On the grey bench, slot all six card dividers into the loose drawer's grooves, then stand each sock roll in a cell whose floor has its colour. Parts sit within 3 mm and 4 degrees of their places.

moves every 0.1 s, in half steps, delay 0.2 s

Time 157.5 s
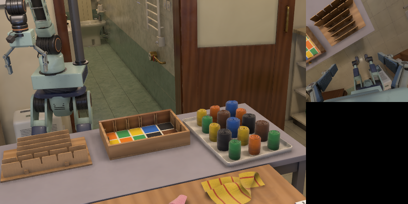C522 R361623651500600500400500497138e354535736

hold
B502502502
B507507508
B514514515
B520520523
B526526529
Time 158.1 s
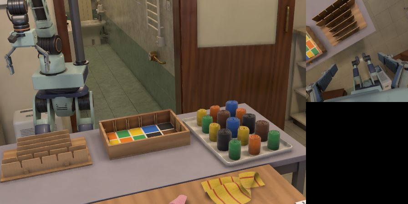C522 R365623650500600500400500496138e356535735

B530530533
B533534537
B533535538
B533535538
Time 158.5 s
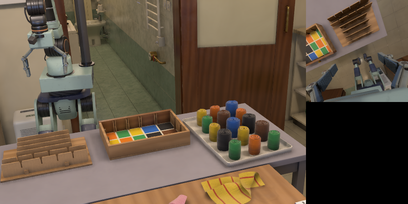C522 R388623639500600500401500487138e370535725

B532534537
B529530533
B525525528
B519520522
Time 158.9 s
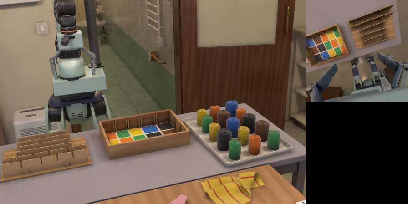C522 R418624630499600500403499475138e390535713

B513513515
B506506507
hold
hold
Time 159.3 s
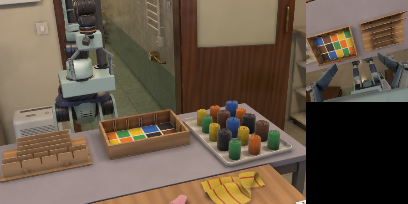C522 R434623627499600500405499470138e404535707

hold
hold
R493508490500498500460
R483516480500494500460
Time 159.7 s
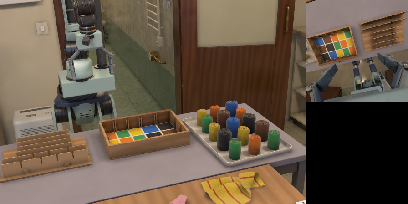C522 R434623627500600500405500470138e404535706

R469530463500482500460
R457542449500466500460
R449550440500452500460
R447550437500444500460
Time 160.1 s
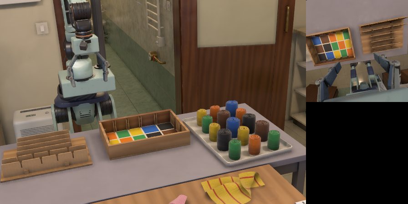C522 R429628621500600500408500460111e403536703

R446552435497440499460
R446552435497440499460
R447552437498440501462
R446552435500440500500
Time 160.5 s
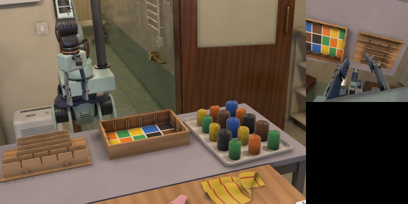C522 R418639607500600500433500426053e400541689

R446552435500440500500
R446552435497440499500
R447552437497440499500
R447552437498440501500
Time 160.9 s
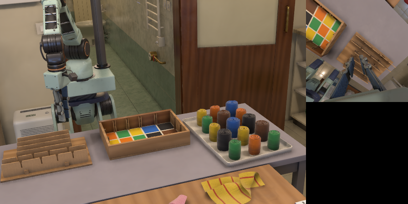C522 R406650593500600501472501404022e393551675

R447554437498442501500
R453552442497448499500
R461546454497462499500
R471536466498482501500
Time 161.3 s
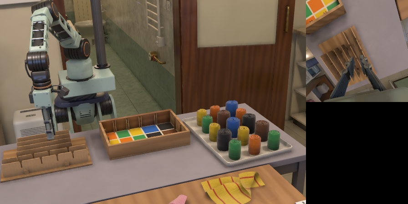C522 R395662579500600501515501401022e386564663

R484528479498494501500
R492522488498498501500
R497516495
R499510498
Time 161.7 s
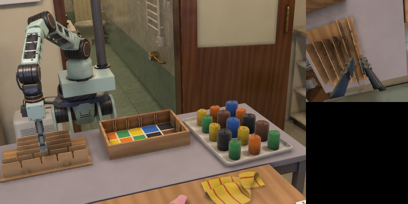C522 R389670573500600501528501404022e383574656

R500506500
hold
hold
hold
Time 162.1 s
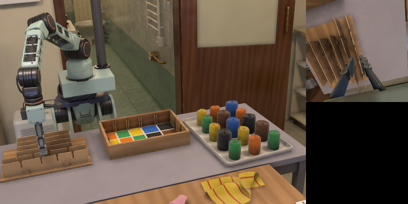C522 R389672572500600500528500404022e382576655

R503510498
R505520497
R505530497
R503534498
R502530499
